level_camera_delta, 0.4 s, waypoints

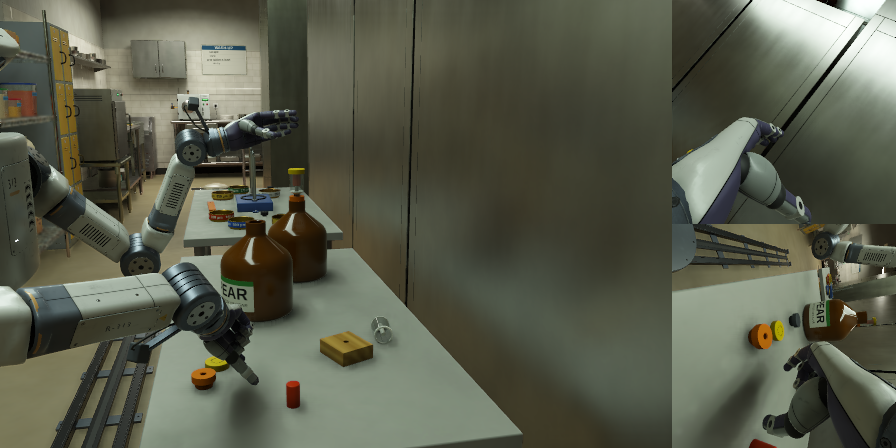R -150 430 875, 53 82 22, -39 0 92, 46, tips 15 5 124, 15 88 125, 6 44 74, -10 40 66, -22 39 59. L -126 58 1365, 93 0 -36, -33 36 -87, 96, tips 15 12 123, 21 -106 124, 4 -106 125, -13 -107 122, -28 -104 102. Camera 479, 0 21 98, 100 0 0

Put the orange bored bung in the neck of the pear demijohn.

R481474504499494501501t500501501i500500500m500500501r500500500l500500500 L500500500
